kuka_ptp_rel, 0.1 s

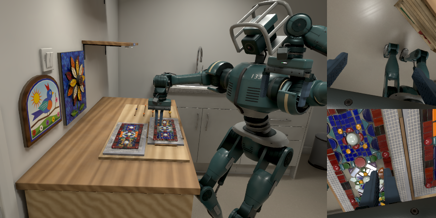R joints 73 51 -71 108 -98 99 -2, 440 -227 65, 0 -1 -100, 84 -54 0, 9. L joints 130 65 -91 113 -58 115 -125, 329 292 307, 0 0 -100, 0 -100 0, 110. Torso joints 336. Base. Camera 995 629 449, -54 -79 -29, -84 55 5

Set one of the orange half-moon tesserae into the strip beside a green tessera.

R: GRIP(0.5)
